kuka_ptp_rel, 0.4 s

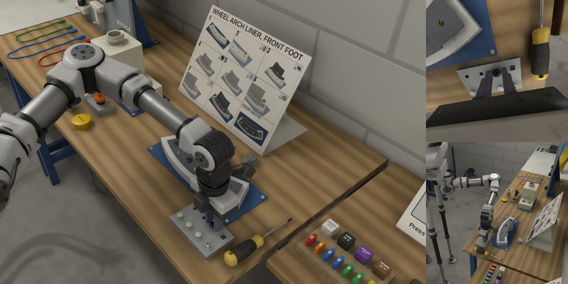R joints -12 97 98 117 87 80 98, 544 -312 35, 1 0 -100, -39 -92 -1, 22. Torso joints 647. Base. Camera 1 -598 814, 67 35 -66, 46 -89 0

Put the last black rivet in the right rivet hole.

PTP_REL {A1 -0.05, A2 0.23, A3 -0.33, A4 0.03, A5 -0.35, A6 0.20, A7 0.05}
GRIP(0.0)
